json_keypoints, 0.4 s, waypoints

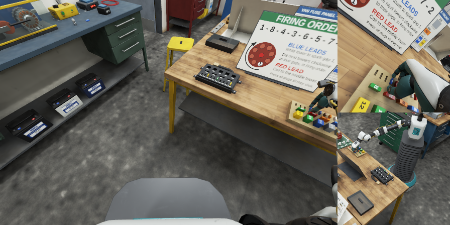R 476 -693 37, 0 0 -100, 80 -59 0, 15, tips 15 25 125, 15 67 125, 6 44 74, -10 40 66, -21 39 59. Base. Camera 101 -7 531, 59 0 -81, -1 -100 0
{"arm": {"points": [476.4, -693.0, 157.0, 461.9, -682.7, 37.1, 490.3, -703.6, 37.0], "thumb": [15.1, 25.3, 124.7], "index": [15.0, 67.2, 125.3], "middle": [6.3, 43.9, 74.3], "ring": [-9.6, 40.2, 65.9], "little": [-21.3, 39.1, 59.5]}, "base": [0.0, 0.0, 0.000]}

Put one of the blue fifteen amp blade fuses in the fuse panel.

{"arm": {"points": [476.2, -693.0, 156.1, 465.3, -685.5, 36.2, 486.1, -700.8, 36.1], "thumb": [15.1, 32.5, 124.7], "index": [14.9, 62.3, 125.3], "middle": [6.2, 43.9, 73.6], "ring": [-9.6, 40.2, 66.1], "little": [-20.8, 39.1, 58.8]}}
